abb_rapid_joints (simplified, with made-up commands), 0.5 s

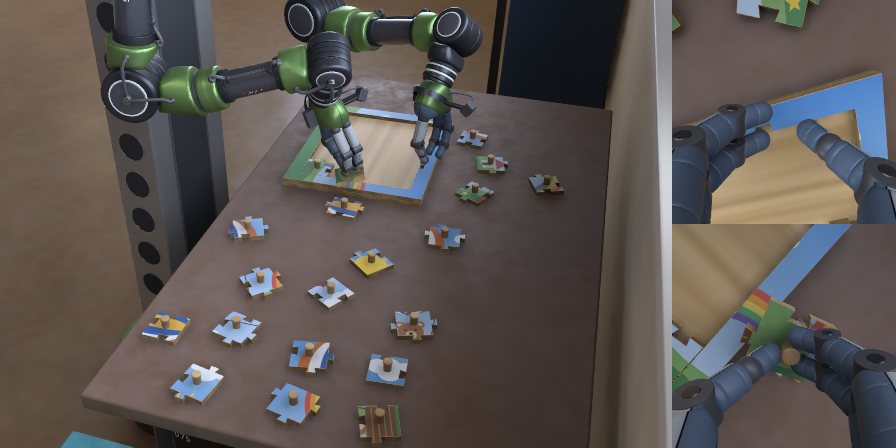R joints -21 -14 121 33 -114 58, 349 -59 84, 28 10 -96, 84 -50 19, 5, tips 0 -11 145, 12 11 147, -12 12 147. L joints -10 3 100 41 -100 97, 465 78 68, 1 -1 -100, -19 -98 1, 18, tips 0 18 146, 12 -17 147, -12 -17 147. Torso joints 660. Base. Camera 928 -1207 852, -38 72 -58, 89 46 0
T_ROB_R: MoveAbsJ [-21.2,-13.9,120.7,32.6,-113.7,57.7], v10, fine, tool0;
T_ROB_R: g_MoveTo 5.1;
T_ROB_R: Set_thumb [0.0,-10.6,145.2];
T_ROB_R: Set_index [11.5,11.3,146.8];
T_ROB_R: Set_middle [-11.5,11.9,147.0];
T_ROB_L: MoveAbsJ [-10.1,3.2,100.1,41.4,-99.9,97.3], v10, fine, tool0;
T_ROB_L: g_MoveTo 17.9;
T_ROB_L: Set_thumb [0.0,18.1,145.8];
T_ROB_L: Set_index [11.5,-16.7,146.9];
T_ROB_L: Set_middle [-11.5,-17.1,146.9];
Set_torso [659.8];
Set_base [0.0,0.0,0.0];

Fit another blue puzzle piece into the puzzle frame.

T_ROB_R: MoveAbsJ [-43.7,-11.6,116.3,40.9,-101.7,98.6], v300, fine, tool0;
T_ROB_R: g_MoveTo 4.1;
T_ROB_R: Set_thumb [0.0,-10.2,145.5];
T_ROB_R: Set_index [11.5,10.8,146.6];
T_ROB_R: Set_middle [-11.5,11.2,146.7];
T_ROB_L: MoveAbsJ [-1.4,23.8,72.2,39.9,-91.1,97.2], v300, fine, tool0;
T_ROB_L: Set_thumb [0.0,17.9,145.8];
T_ROB_L: Set_index [11.5,-16.6,146.9];
T_ROB_L: Set_middle [-11.5,-17.4,146.8];
Set_base [0.2,0.1,0.0];
